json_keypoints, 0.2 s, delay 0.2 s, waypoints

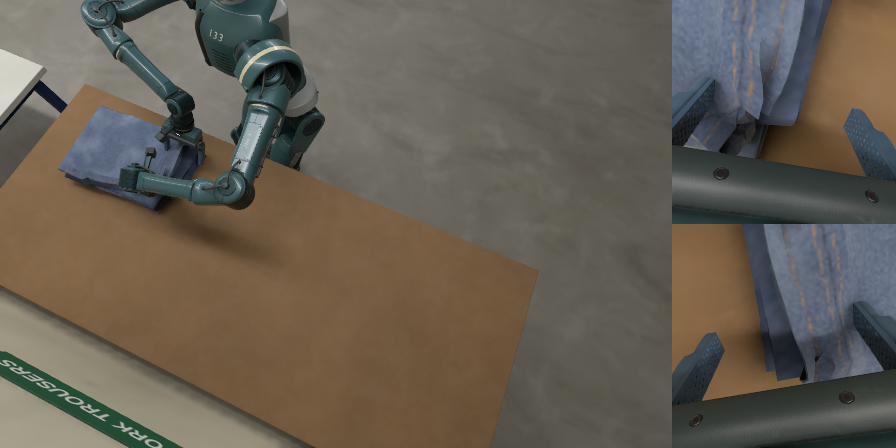R 371 90 87, 38 8 -92, 59 -79 17, 110. L 465 159 86, -18 -32 -93, -58 80 -16, 110. Base. Camera 263 881 1181, -17 -27 -95, -85 53 0
{"right": {"points": [325.5, 79.6, 197.3, 332.1, 140.6, 75.5, 409.1, 38.5, 97.6]}, "left": {"points": [487.0, 197.9, 197.6, 427.3, 210.7, 75.5, 503.2, 107.3, 96.9]}, "base": [0.0, 0.0, 0.000]}

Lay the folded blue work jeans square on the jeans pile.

{"right": {"points": [304.7, 98.7, 191.0, 312.2, 158.6, 68.7, 389.0, 56.8, 92.2]}, "left": {"points": [473.8, 223.6, 189.2, 414.8, 235.0, 66.7, 490.7, 132.0, 89.5]}, "base": [0.5, -0.1, 0.000]}
